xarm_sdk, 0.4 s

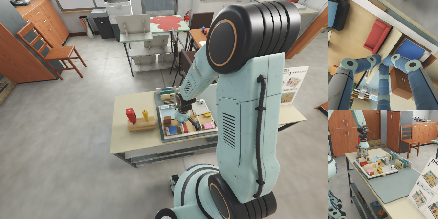R 363 33 105, -1 -3 -100, 0 100 -3, 1, tips 0 -12 146, 6 4 144, -4 4 146. Base. Camera 39 198 774, 55 -9 -83, -17 -99 0
arm.set_servo_cartesian([362.9, 33.0, 104.8, -178.1, -0.4, -179.9])
arm.set_gripper_position(5)
arm.move_thumb(0.0, -12.1, 145.7)
arm.move_index(6.3, 4.1, 144.4)
arm.move_middle(-4.0, 3.9, 145.6)
base.move(0.0, 0.0, 0.0)

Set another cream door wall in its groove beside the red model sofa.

arm.set_servo_cartesian([367.8, 30.6, 96.9, -178.7, 0.4, -180.3])
arm.set_gripper_position(93)
arm.move_thumb(0.0, 7.3, 133.8)
arm.move_index(-15.6, -9.4, 126.8)
arm.move_middle(18.9, -11.1, 125.8)
